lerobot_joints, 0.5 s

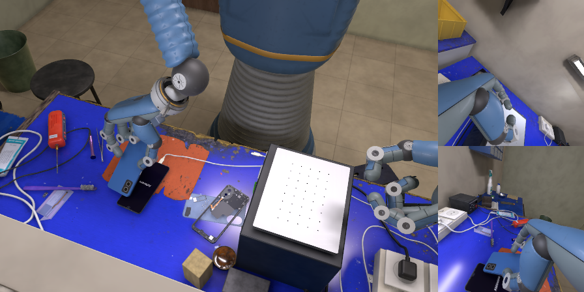R joints 111 4 32 85 98 72 -6, 745 -241 73, 29 -3 -96, -16 -99 -2, 33, tips 29 35 187, 28 115 190, 11 72 101, -19 69 90. L joints 123 58 34 99 12 -8 4, 791 305 295, 22 -92 -32, -87 -33 36, 7, tips 30 -50 175, 32 -96 177, 11 -70 117, -19 -65 105. Torso joints 261. Camera 1190 154 829, -59 -19 -79, -33 94 2
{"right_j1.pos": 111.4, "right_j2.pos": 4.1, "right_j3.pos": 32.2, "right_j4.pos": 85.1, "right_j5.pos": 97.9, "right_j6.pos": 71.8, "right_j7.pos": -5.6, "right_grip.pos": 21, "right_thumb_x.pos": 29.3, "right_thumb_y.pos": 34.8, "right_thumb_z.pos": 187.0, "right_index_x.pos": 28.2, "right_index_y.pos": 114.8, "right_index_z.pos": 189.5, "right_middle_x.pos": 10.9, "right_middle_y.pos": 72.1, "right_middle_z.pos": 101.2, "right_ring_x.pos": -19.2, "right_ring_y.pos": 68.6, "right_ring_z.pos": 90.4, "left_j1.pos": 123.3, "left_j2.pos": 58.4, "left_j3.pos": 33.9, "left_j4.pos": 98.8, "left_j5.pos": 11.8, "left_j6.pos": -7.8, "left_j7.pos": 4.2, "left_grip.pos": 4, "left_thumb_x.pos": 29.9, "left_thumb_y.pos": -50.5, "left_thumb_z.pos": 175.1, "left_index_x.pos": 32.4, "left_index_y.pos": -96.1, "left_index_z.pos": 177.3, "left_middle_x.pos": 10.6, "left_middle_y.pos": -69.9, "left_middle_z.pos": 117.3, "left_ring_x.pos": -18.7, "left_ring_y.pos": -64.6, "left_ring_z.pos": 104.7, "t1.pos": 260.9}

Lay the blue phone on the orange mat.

{"right_j1.pos": 107.1, "right_j2.pos": 3.6, "right_j3.pos": 35.2, "right_j4.pos": 75.8, "right_j5.pos": 116.0, "right_j6.pos": 84.2, "right_j7.pos": 10.4, "right_grip.pos": 12, "right_thumb_x.pos": 29.4, "right_thumb_y.pos": 53.0, "right_thumb_z.pos": 182.0, "right_index_x.pos": 30.3, "right_index_y.pos": 97.1, "right_index_z.pos": 183.8, "right_middle_x.pos": 10.9, "right_middle_y.pos": 72.2, "right_middle_z.pos": 102.0, "right_ring_x.pos": -19.2, "right_ring_y.pos": 68.7, "right_ring_z.pos": 91.2, "left_j1.pos": 123.3, "left_j2.pos": 58.4, "left_j3.pos": 33.9, "left_j4.pos": 98.8, "left_j5.pos": 11.8, "left_j6.pos": -7.7, "left_j7.pos": 4.2, "left_grip.pos": 5, "left_thumb_x.pos": 29.7, "left_thumb_y.pos": -51.5, "left_thumb_z.pos": 176.2, "left_index_x.pos": 32.0, "left_index_y.pos": -98.4, "left_index_z.pos": 178.6, "left_middle_x.pos": 10.5, "left_middle_y.pos": -69.9, "left_middle_z.pos": 119.9, "left_ring_x.pos": -18.7, "left_ring_y.pos": -64.6, "left_ring_z.pos": 106.2, "t1.pos": 260.9}
